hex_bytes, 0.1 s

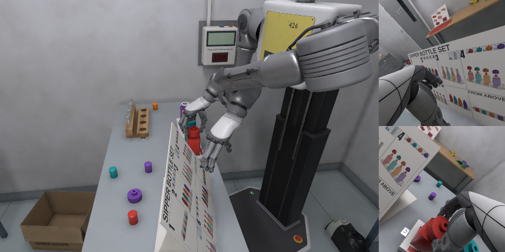R 23 545 880, 1 100 0, -98 1 -17, 47, tips 13 19 135, 26 81 136, 7 83 136, -11 43 67. L 91 488 629, 0 100 0, 68 0 74, 104, tips 9 10 133, 25 -112 135, 6 -113 135, -11 -113 131. Base. Camera 696, 0 51 86, 100 -1 0

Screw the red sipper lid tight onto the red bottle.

7FC7FF8027E87FB77189B7FD7F2802801813800808812802800800800800800800800800800000800800800800800800800800800800800800800800800
